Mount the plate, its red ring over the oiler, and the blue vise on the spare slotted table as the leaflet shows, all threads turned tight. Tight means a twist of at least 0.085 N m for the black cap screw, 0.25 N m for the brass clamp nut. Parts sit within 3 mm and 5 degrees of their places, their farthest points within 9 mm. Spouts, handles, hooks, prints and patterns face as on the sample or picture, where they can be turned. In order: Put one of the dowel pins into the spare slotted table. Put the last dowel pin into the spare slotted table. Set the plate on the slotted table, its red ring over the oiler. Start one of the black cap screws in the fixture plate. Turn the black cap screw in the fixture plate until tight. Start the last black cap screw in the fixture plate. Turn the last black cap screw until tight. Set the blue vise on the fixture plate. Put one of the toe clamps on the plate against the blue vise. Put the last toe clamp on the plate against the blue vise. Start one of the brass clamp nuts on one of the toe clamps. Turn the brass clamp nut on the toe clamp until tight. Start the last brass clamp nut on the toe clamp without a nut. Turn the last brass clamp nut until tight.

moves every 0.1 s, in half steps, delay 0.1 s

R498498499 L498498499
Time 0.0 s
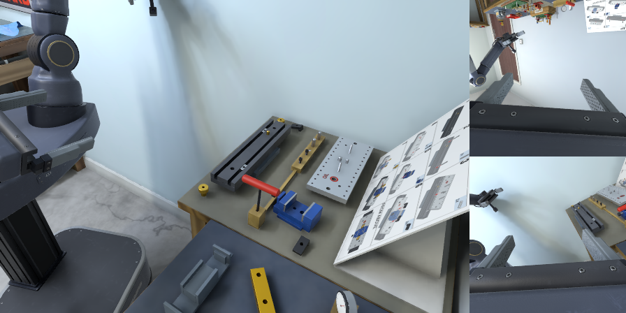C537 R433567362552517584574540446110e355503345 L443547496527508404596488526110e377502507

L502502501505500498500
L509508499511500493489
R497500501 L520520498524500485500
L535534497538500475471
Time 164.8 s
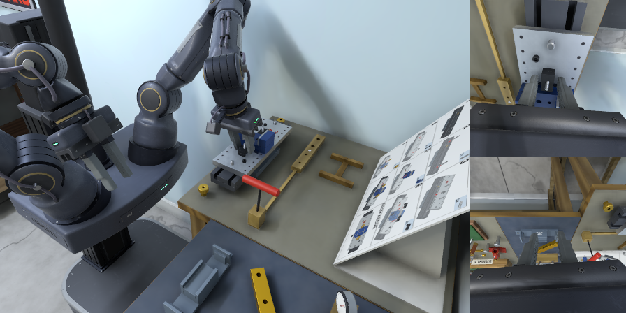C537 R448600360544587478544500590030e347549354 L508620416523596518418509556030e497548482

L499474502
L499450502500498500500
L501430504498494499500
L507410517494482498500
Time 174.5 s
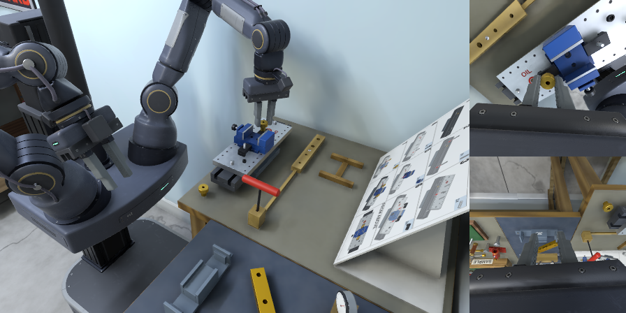C537 R448600360544587478544500590030e347549354 L521614436500600501400500490023e480542501

L498498499500618500500
L498498499502618501500e526520517
L498500499501612503510
L497498501499590502507
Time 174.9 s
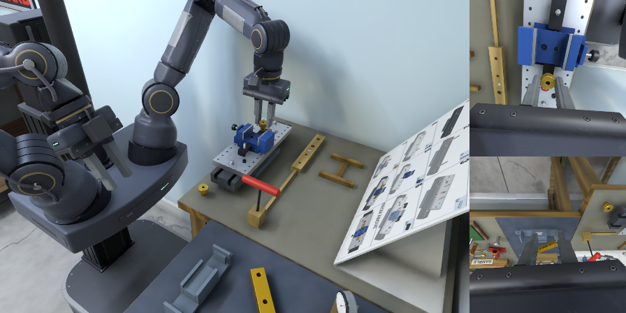C537 R449600360544587478544500590030e347549354 L521614436501600501426500567023e484546504

L497498501499556502500
L497498501502502501500
L498500499502452501500
L498500499500414500500
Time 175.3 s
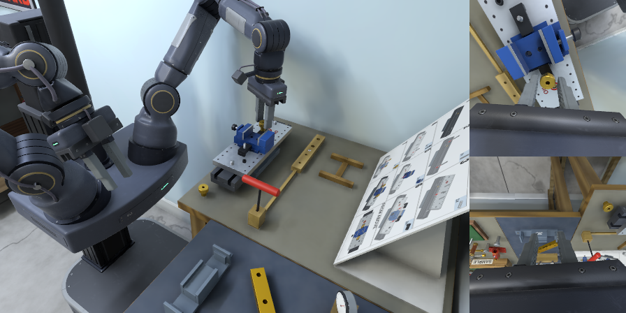C537 R448600360544587478544500590030e347549354 L521614436500600501445499583030e485546504

L497500501498392499500e479484487
L497498501501384498500
L497498501500384500500
L500498500500384500500
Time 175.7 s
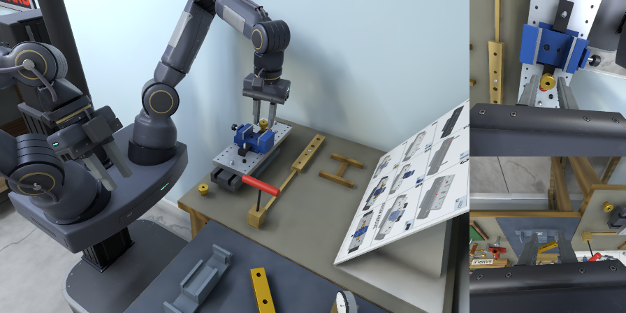C537 R448600360544587478544500590030e347549354 L521614436500600501403500523030e481543501

L499498502500380500500
L499500502501380498500
L497498501501382498500e489492494
L497498501501384498500
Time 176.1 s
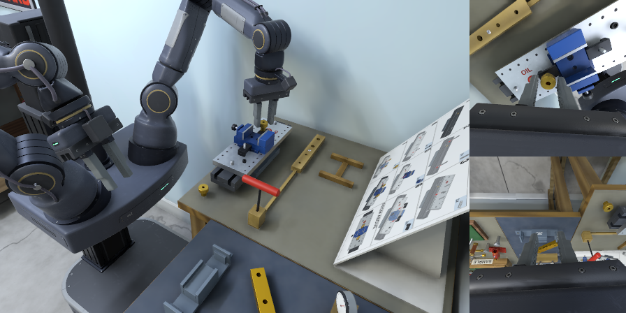C537 R448600360544587478544500590030e347549354 L521614436500600501418501443030e478540499

L499498502498380499500
L498500499498382499500
L498500499500382500500
L498500499501382498500
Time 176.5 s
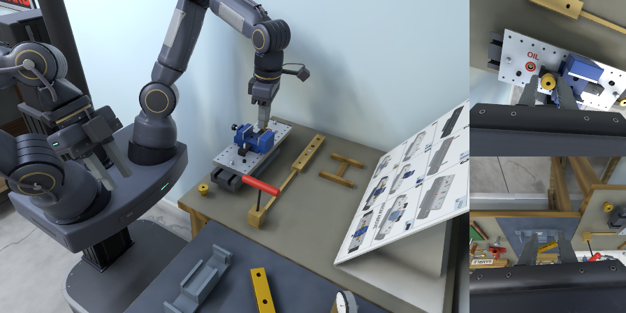C537 R448600360544587478544500590030e347549354 L521614436500600500477500403030e476539497

L499498502501380498500
L497498501500382500500e496498499
L499498502498380499500
L499500502499382497500
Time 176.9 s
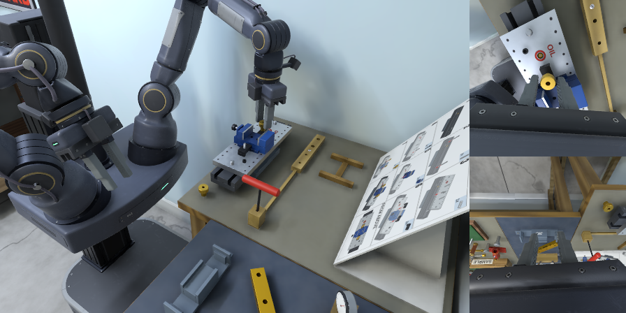C537 R448600360544587478544500590030e347549354 L521614436500600501566501425030e475538496

L497498501501384498500
L498498499500380500500
L500498500500384500470
L499500502501398498500
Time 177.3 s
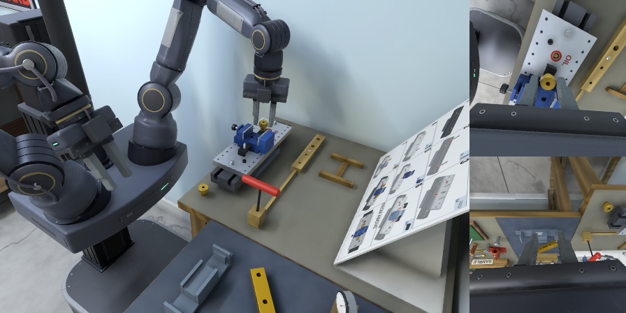C537 R448600360544587478544500590030e347549354 L521614436500600501600500497030e474537495

L497500501501418498500
L497500501500454500500
L500498500500482500500
hold
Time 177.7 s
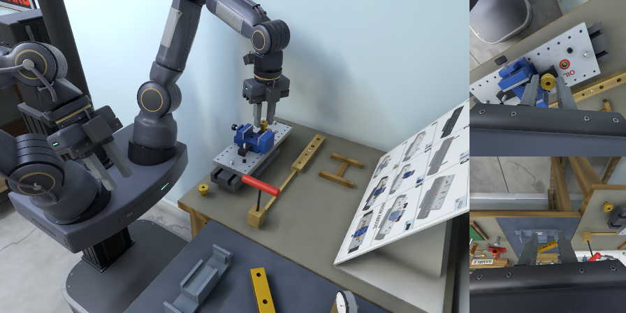C537 R448600360544587478544500590030e347549354 L521614436500600501590500544024e473537494

L499498502
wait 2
L499498502500518500500
L499498502500540500500
L499498502500572500500e506504508
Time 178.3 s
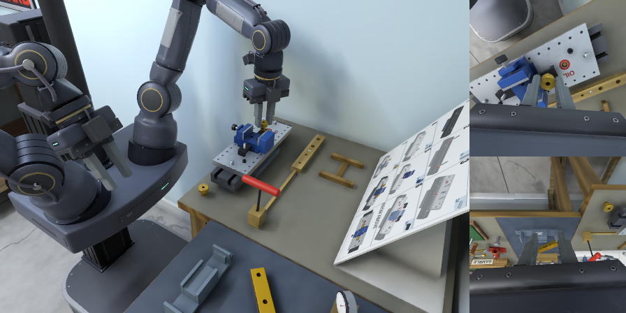C537 R448600360544587478544500590030e347549354 L521614436500600501593500536023e473537494

L499498502500598500500
L499498502499614502500
L499498502499616502500
L499498502499616502500
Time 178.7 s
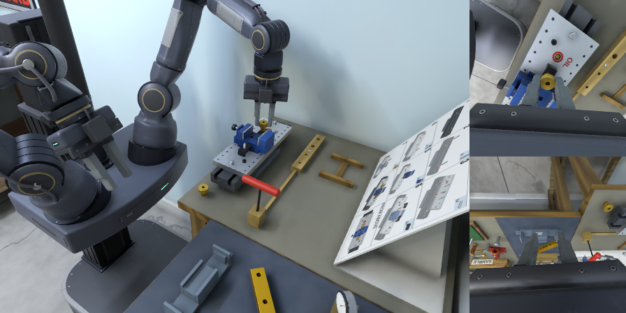C537 R448600360544587478544500590030e347549354 L521614436500600501595500467023e474538496

L499498502501616503500
L499498502501618503500
L499498502501618503500e512508508
L499498502502620501500
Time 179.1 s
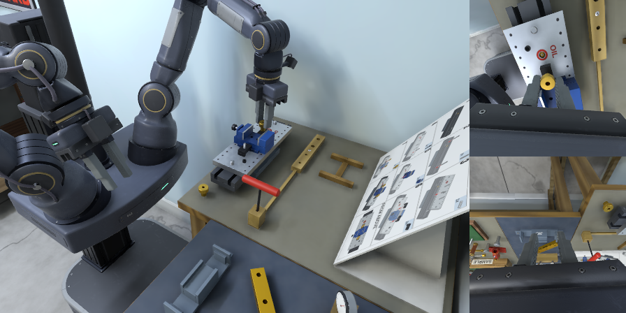C537 R448600360544587478544500590030e347549354 L521614436500600500540500409023e475538497

L499498502502620501500
L499498502502618501500
L499498502502616501500e514508509
L499498502502618501500
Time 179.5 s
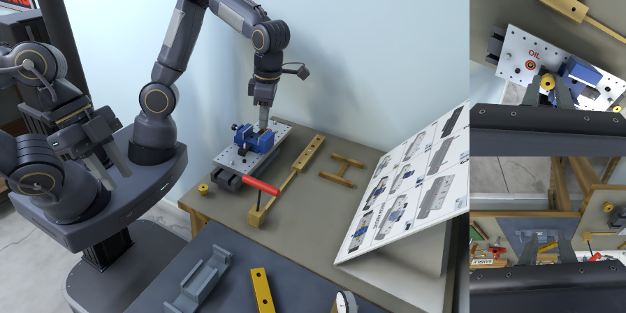C537 R448600360544587478544500590030e347549354 L521614436500600500458500409023e477540498

L499498502502618501500
L499498502502616501500
L499498502502618501500e516512510
L499498502502618501500
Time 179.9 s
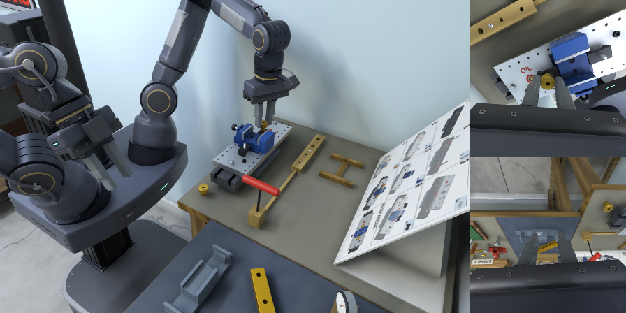C537 R448600360544587478544500590030e347549354 L521614436500600500405500470023e479541500

L499498502500616500500
L499498502500616500500e518516515
L499498502500616500500
L499498502500616500500
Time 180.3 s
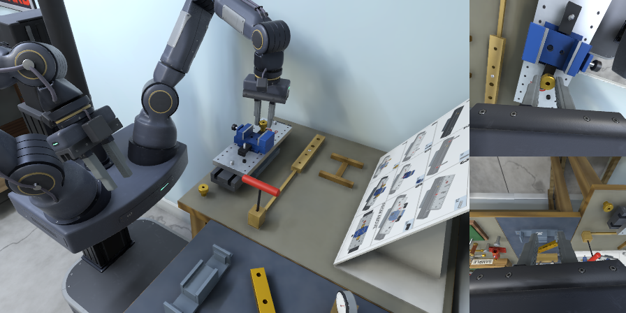C537 R448600360544587478544500590030e347550354 L521614436500600500414500551023e483545503

L499498502502618501500e530526517
L499498502502618501500
L499498502500612500510
L499498502502588501507
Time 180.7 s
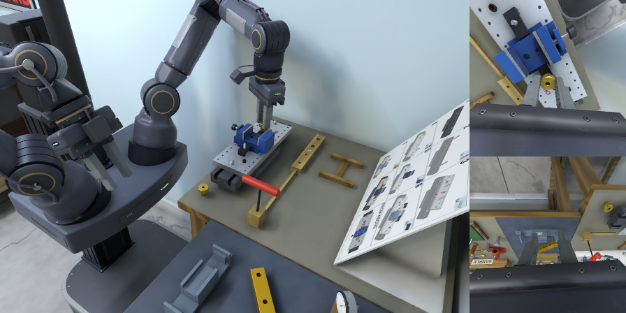C537 R448600360544587478544500590030e347550354 L521614436500600500470500595023e487549506

L499498502502558501500e525522508
L499500502499514502500
L502506505499474502500
L504506506497430501500
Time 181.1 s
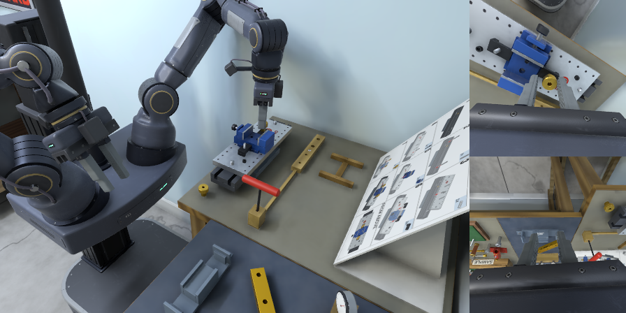C537 R448600359545587478544500590030e347549354 L521613435500600501510499600031e490552507

R501498504 L501500504500500500500 B500500500
hold
hold
hold
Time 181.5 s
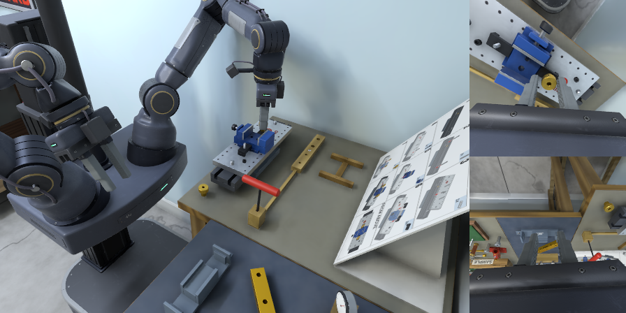C537 R448600360544587478544500590030e347549354 L521614435500600501506499600030e490552507

hold
hold
Le495494496
Le488488492
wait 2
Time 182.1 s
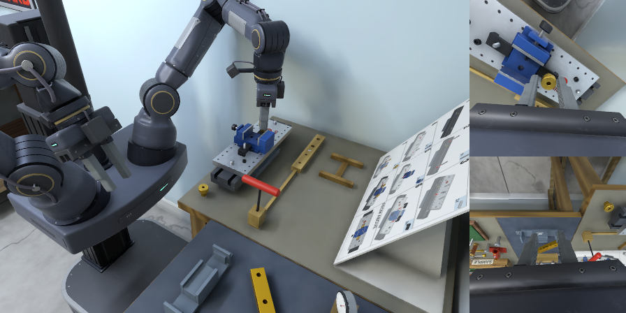C537 R448600360544587478544500590030e347549354 L521614435500600501506499600030e490551507

hold
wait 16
L501500503500476500500
L501500503500450500500
L499498502498418499500
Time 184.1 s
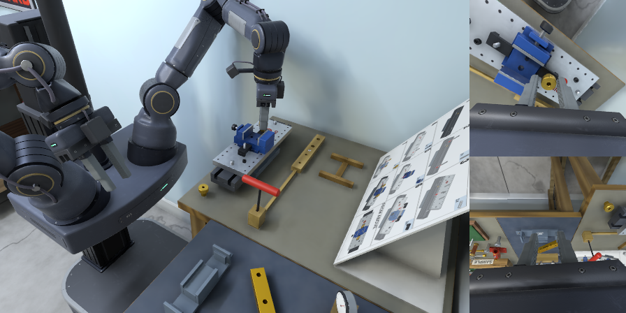C537 R448600360544587478544500590030e346549354 L522614436500600501495499600030e489550506

L497498501499398497500
L497498501501386498500e474476483
L498498499500382500500
L498498499498382499500
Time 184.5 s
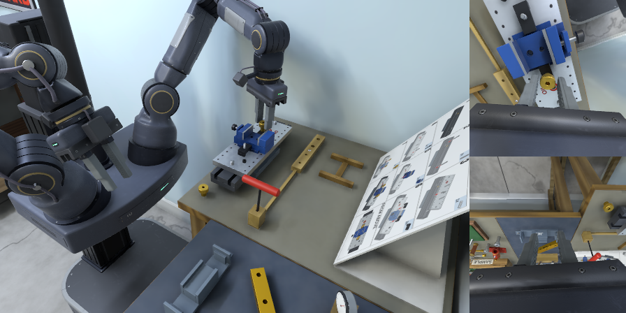C537 R448600360544587478544500590030e346549354 L521614436500600501430499572030e483545503

L499498502501382498500
L497498501501384498500
L497498501500382500500e488492492
L497498501498382499500
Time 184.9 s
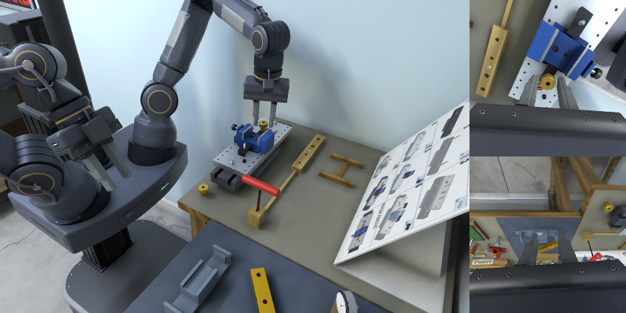C537 R448600360544587478544500590030e346550354 L521614436500600501400500496030e479541499

L499498502499380497500
L500498500501384498500
L500500500500384500500
L500500500500382500500
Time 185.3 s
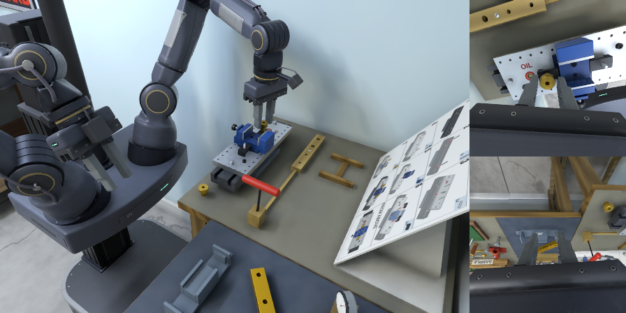C537 R448600360544587478544500590030e346550354 L521614436500600501436501423030e477540497

L497498501499382497500
L497498501499382497500e494496498
L497498501498382499500
L499500502500382500500
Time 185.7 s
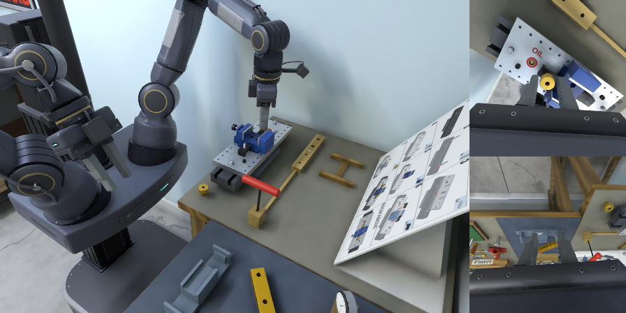C537 R448600360544587478544500590030e346549354 L521614436500600501514501401030e475539497

L500498500501382498500
L498498499501380498500
L497498501499382497500
L499498502498384499500
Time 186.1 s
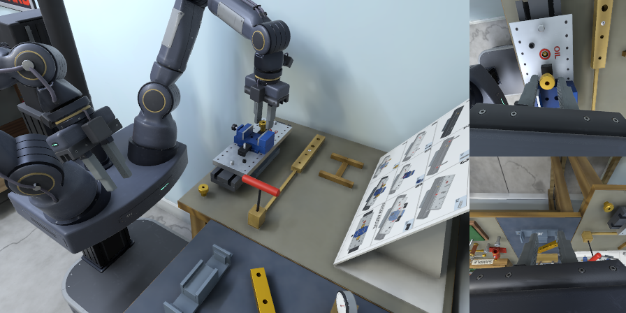C537 R448600360544587478544500590030e346550354 L521614436500600501584501445030e474538495

L499498502498386499500
L499500502500404500500
L497500501501430498500
L497500501501462498500
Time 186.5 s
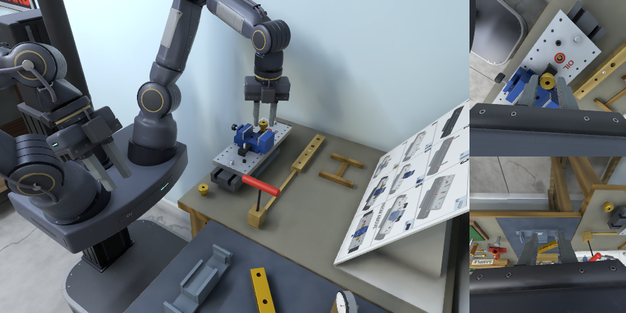C537 R448600360544587478544500590030e346550354 L521614436500600501599500515030e473537494

hold
L499498502500498500500
hold
hold
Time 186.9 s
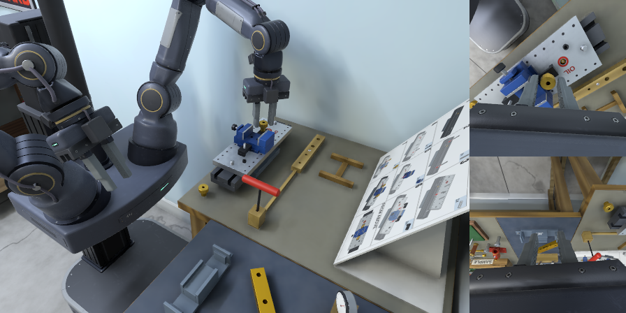C537 R448600360544587478544500590030e346550354 L521614436500600501597499526030e473537494

L500500500497502501500
L500498500497500501470
hold
hold
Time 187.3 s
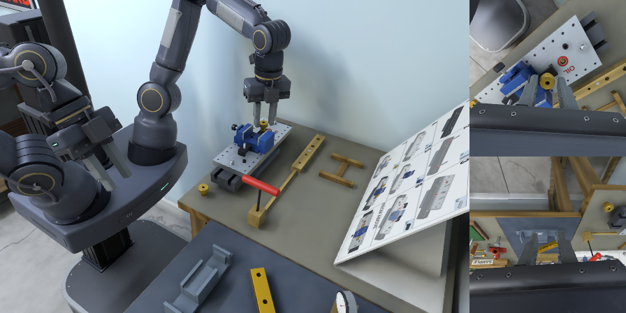C537 R448600360544587478544500590030e346550354 L521614436499600500597500526024e473537494

hold
hold
hold
L499500502500518500500
L499500502500540500500
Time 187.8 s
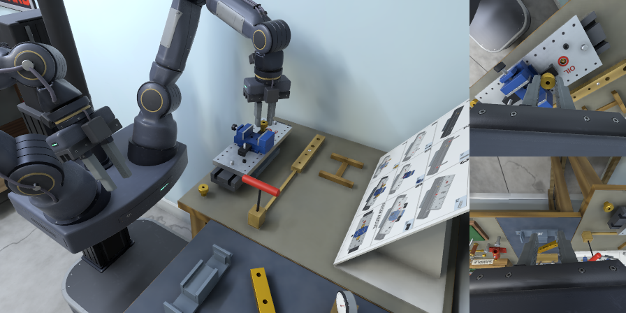C537 R448600360544587478544500590030e346550354 L521614436500600500598500522023e473537494

L499500502498574499500e506504508
L499500502498600499500
L499500502500612500500
L499500502500620500500
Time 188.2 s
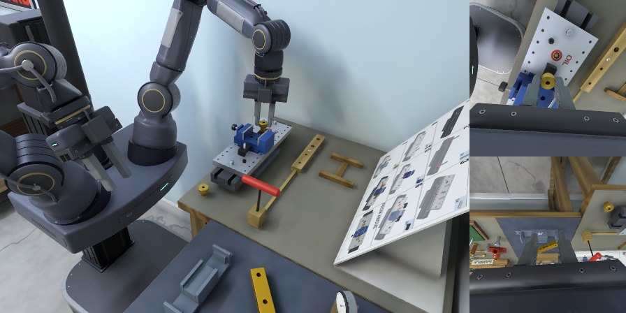C537 R448600360544587478544500590030e346549354 L521614436500600500591500459023e474538495

L499500502500616500500
L500500500500620500500
L500500500498616499500
L500500500498618499500e508506509
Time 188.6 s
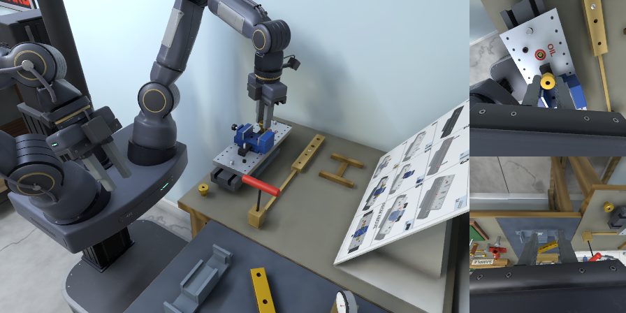C537 R448600360544587478544500590030e346549354 L521614436499600500530500405023e475538496

L502500501498616499500
L502500501498618499500
L500500500498616499500
L500500500498618499500
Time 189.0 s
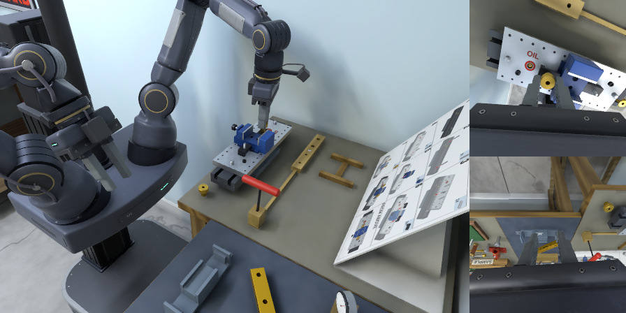C537 R448600360544587478544500590030e346549354 L521614436499600501450500414023e476539498

L500500500498616499500e511510512
L500500500498620499500
L501500498498620499500
L501500498497620501500
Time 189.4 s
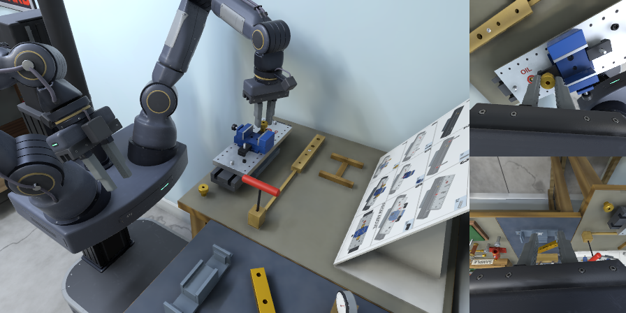C537 R448600360544587478544500590030e346550354 L521614436500600501402500479023e479541500

L501500498497618501500
L500500500497612501510e516514514
L500500500497590501507
L498500499498552499500
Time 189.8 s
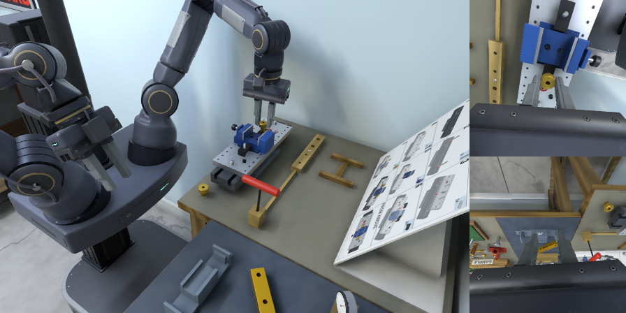C537 R448600360544587478544500590030e346550354 L522614436500600500415500553030e481544502

L498500499500500500500
L498498499500452500500
L498498499499414502500
L497498501500392500500
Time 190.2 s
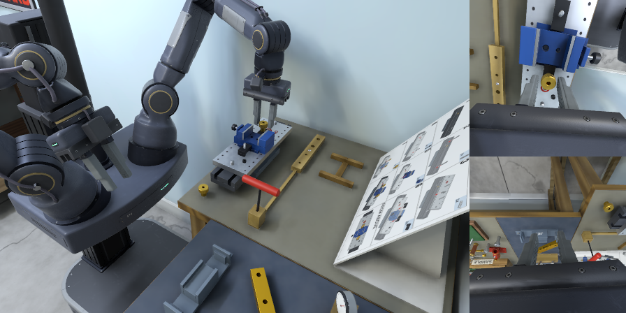C537 R448600360544587478544500590030e346550354 L522614436500600500405500532030e480542501

L499498502500382500500e489490490
L497498501500382500500
L499500502500382500500
L498500499500382500500
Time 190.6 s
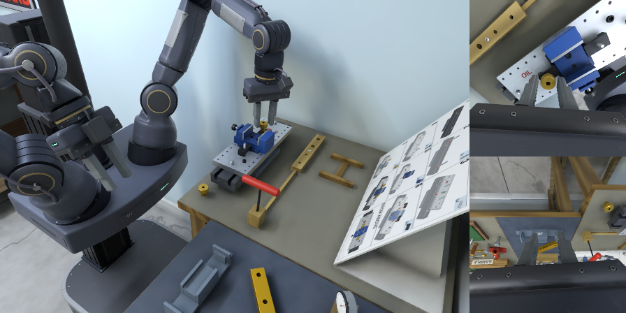C537 R448600360544587478544500590030e346549354 L522614436500600500413500451030e477540499

L498498499500382500500
L497498501500384500500
L499498502500382500500
L499500502499380502500e499498497
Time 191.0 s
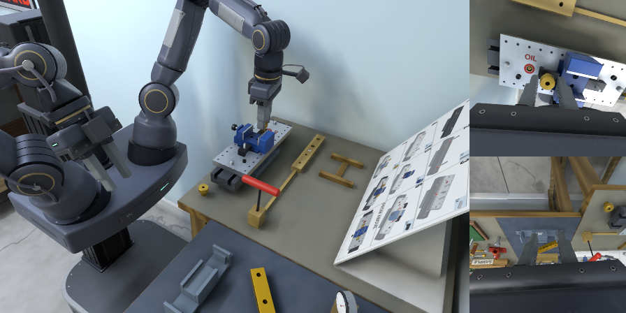C537 R448600360544587478544500590030e346549354 L521614436500600500478500402030e475539497

L500500500500382500500
L497500501500382500500
L498498499500384500500
L497498501500380500500
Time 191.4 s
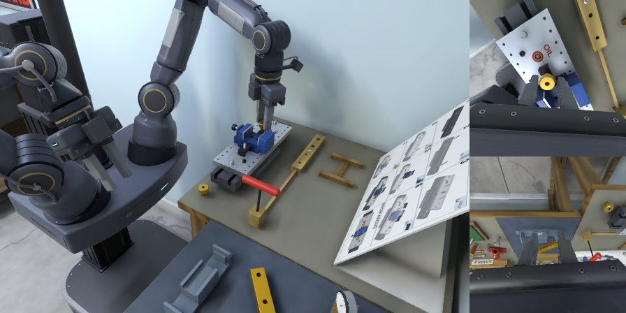C537 R448600360544587478544500590030e346549354 L521614436500600500559500419030e475538496

L499498502500384500500
L497498501500384500500
L500498500500384500500
L498500499500384500470
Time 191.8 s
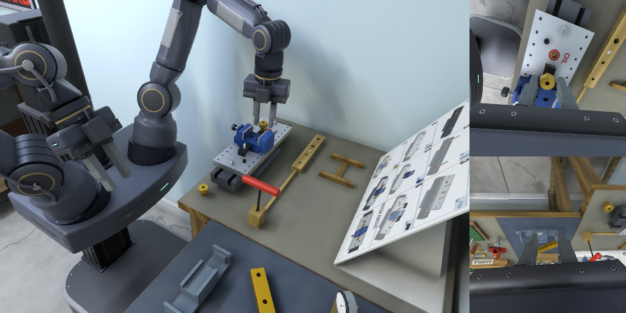C537 R448600360544587478544500590030e346549354 L521614436500600500599500489030e473537495

L499500502500400500500e499502502
L497500501500420500500
L499498502500454500500
L499498502500482500500
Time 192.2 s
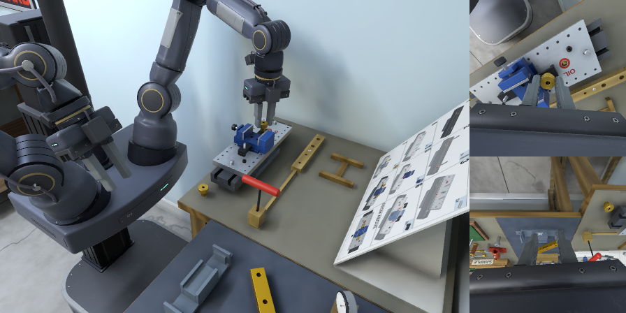C537 R448600360544587478544500590030e346550354 L521614436500600500590501544023e473537495

hold
hold
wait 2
L499498502500530500500
L499498502500562500500
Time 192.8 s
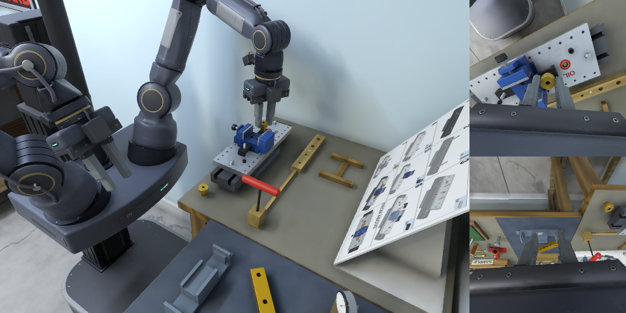C537 R448600360544587478544500590030e346550354 L521614436500600500592501539023e473537495

L499498502500590500500
L499498502500606500500
L499498502500616500500
L499498502498616499500
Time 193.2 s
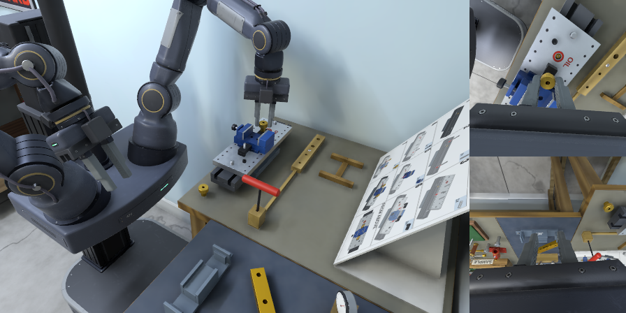C537 R448600360544587478544500590030e346550354 L521614436499600500595501470023e474538495

L499498502498620499500
L499498502498618499500e508506509
L502498501498616499500
L502498501498618499500
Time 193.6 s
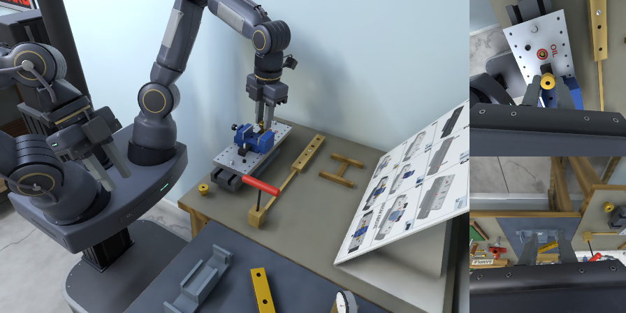C537 R448600360544587478544500590030e346550354 L521614436499600500541500409023e475539496

L502498501499618497500
L502498501499620497500
L502498501498620499500
L500498500498618499500e509506510
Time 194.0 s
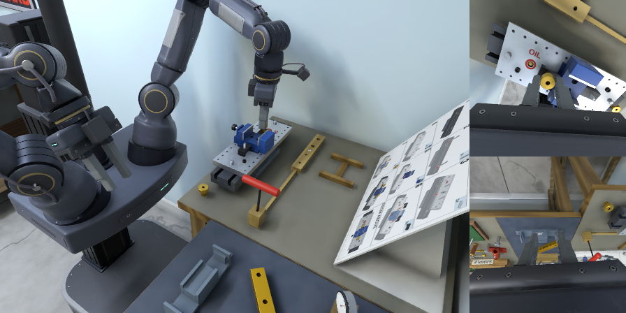C537 R448600360544587478544500590030e346550354 L521614436499600501459500409023e476539497

L500498500498618499500
L501498498498618499500
L501498498497616501500
L501498498497616501510e513510513
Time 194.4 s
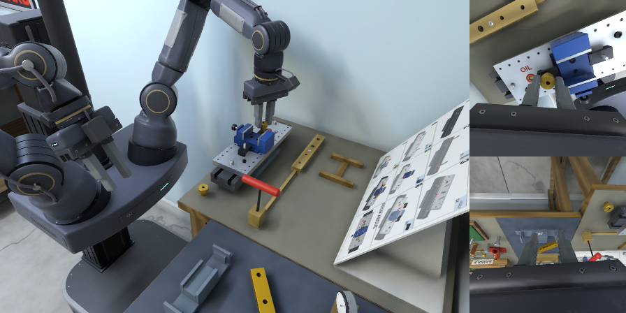C537 R448600360544587478544500590030e346549354 L521614436500600501405500469023e478541499

L501498498497600501507
L501498498497576501500
L498500499497518501500
L497500501500460500500
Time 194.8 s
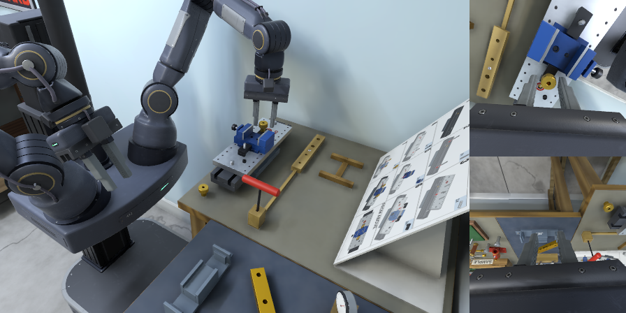C537 R448600360544587478544500590030e346549354 L522614436500600500402500518031e480542500

L497498501500414500500
L498498499500394500500
L497498501500384500500e492494493
L497500501500382500500
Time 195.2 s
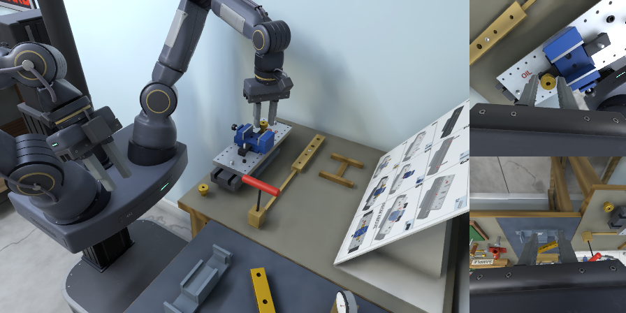C537 R448600360544587478544500590030e346549354 L522614436500600500413500451030e478540498

L497500501500382500500
L498498499500382500500
L500498500500382500500
L499498502500380500500
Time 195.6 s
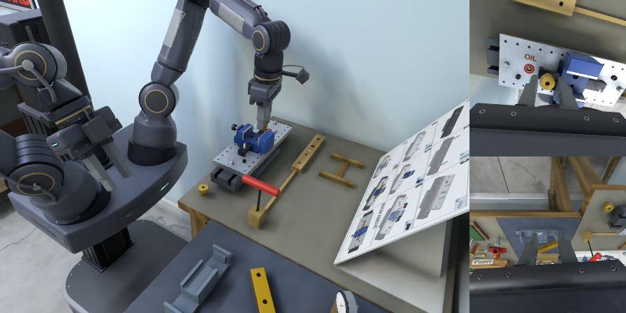C537 R448600360544587478544500590030e346549354 L521614436500600500468500405030e476539497

L499500502500382500500
L497498501500384500500
L498498499500380500500e498500499
L498498499500382500500
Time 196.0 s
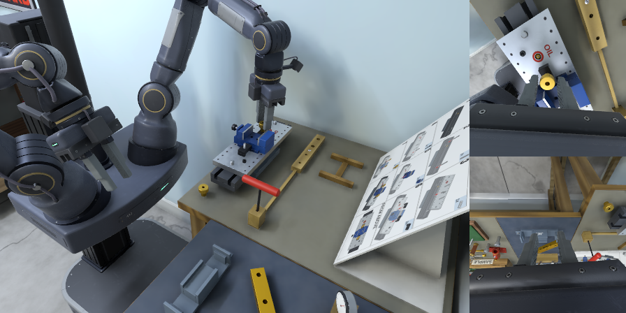C537 R448600360544587478544500590030e346549354 L521614436500600500557500418030e474538496

L499500502500380500500
L499498502500382500500
L497500501500384500500
L497500501500386500470
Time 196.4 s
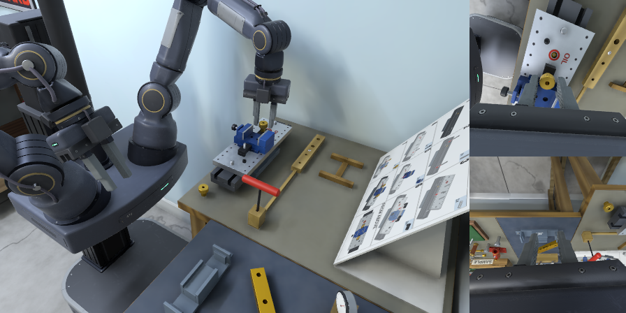C537 R448600360544587478544500590030e346550354 L521614436499600500599501489030e474538495

L497500501500402500500
L500498500500420500500
L500498500500452500500
hold
